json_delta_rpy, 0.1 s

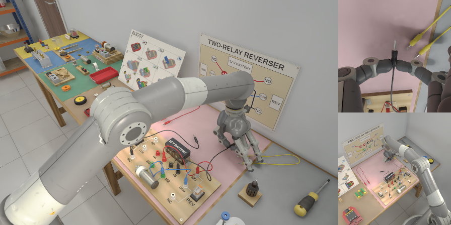R 748 -165 889, -1 -10 -99, -10 -99 10, 5, tips 0 -16 157, 30 107 170, 0 12 159, -30 106 171. Base. Camera 212 -388 1553, 52 54 -66, 70 -72 -3

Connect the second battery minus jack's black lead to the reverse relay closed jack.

{"arm": {"position": {"x": -3.7, "y": 6.5, "z": 14.6}, "rotation": {"roll": 0.1, "pitch": 1.1, "yaw": 7.3}, "grip": 0.00, "index": {"index_x": 0.0, "index_y": -2.8, "index_z": 0.6}, "middle": {"middle_x": 0.0, "middle_y": -1.9, "middle_z": 0.3}, "ring": {"ring_x": 0.0, "ring_y": -4.4, "ring_z": 2.3}}}
